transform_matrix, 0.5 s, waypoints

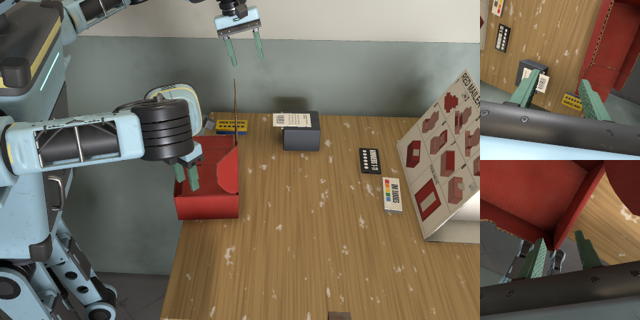R 354 45 118, 11 0 -99, 63 -77 7, 44. L 523 272 335, 24 -18 -95, -97 3 -24, 60. Base. Camera 412 -1010 917, 6 82 -58, 100 -8 -1
right matrix: 0.769 0.631 0.107 0.354 0.635 -0.773 -0.004 0.045 0.080 0.071 -0.994 0.118; gripper: 0.044
left matrix: -0.075 -0.969 0.235 0.523 -0.982 0.032 -0.185 0.272 0.172 -0.245 -0.954 0.335; gripper: 0.060
base: 0.000 0.000 0.000

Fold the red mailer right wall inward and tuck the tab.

right matrix: 0.327 0.941 0.088 0.333 0.945 -0.327 -0.011 0.059 0.018 0.087 -0.996 0.113
left matrix: -0.053 -0.992 0.116 0.529 -0.942 0.011 -0.336 0.341 0.332 -0.127 -0.935 0.259
